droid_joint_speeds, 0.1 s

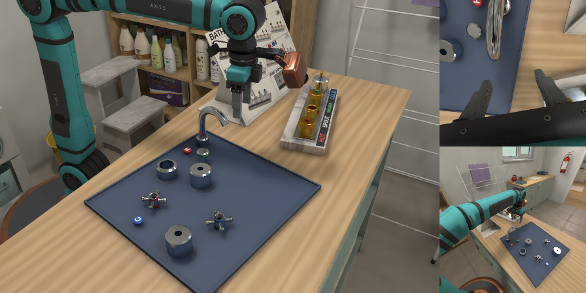R joints 20 -2 97 1 85 -2, 602 -198 158, 0 1 -100, 32 95 1, 68. Base. Camera 567 -1078 652, -2 82 -58, 100 2 -1

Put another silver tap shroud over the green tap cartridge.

[0.49, -0.10, 0.13, 0.00, -0.03, -0.49, 0.38, 0.000, 0.000, 0.00]
